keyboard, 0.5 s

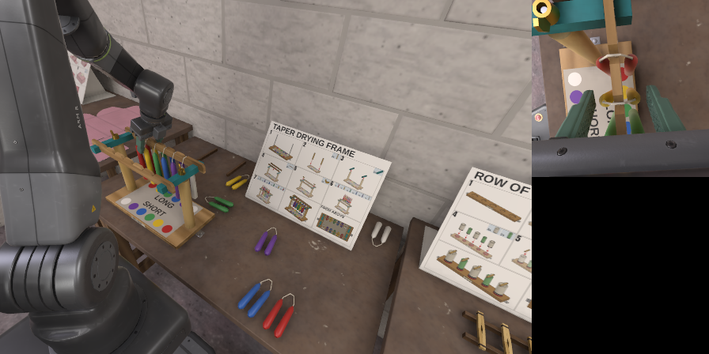R -347 442 706, -34 91 23, 56 0 83, 56. Base. Camera 649, 5 61 79, 100 -8 0

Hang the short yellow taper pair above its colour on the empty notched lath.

> d34 r62 w13 k4 e10 l4
